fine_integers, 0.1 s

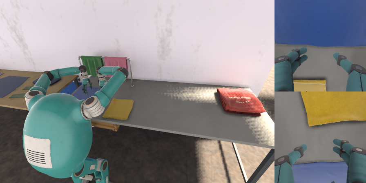R 511 -64 919, 0 1 -100, -100 3 0, 69, tips 0 -44 145, 12 42 146, -12 43 147. L 517 119 918, 0 1 -100, 100 -3 0, 69, tips 0 44 145, 12 -43 147, -12 -43 147. Base. Camera -526 -698 1683, 80 24 -55, 25 -97 -6
51075,-6382,91914,-21830,22485,28,6929,0,-4389,14516,1152,4242,14620,-1151,4258,14656,51694,11910,91777,-22480,-21836,-47,6941,0,4394,14542,1151,-4258,14665,-1152,-4255,14674,0,0,0

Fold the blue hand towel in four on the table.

51116,-6363,91890,-21833,22489,30,6950,0,-4418,14516,1151,4280,14621,-1151,4296,14658,51737,11928,91749,-22480,-21834,-39,6965,0,4423,14543,1151,-4296,14666,-1151,-4212,14677,2,3468,15
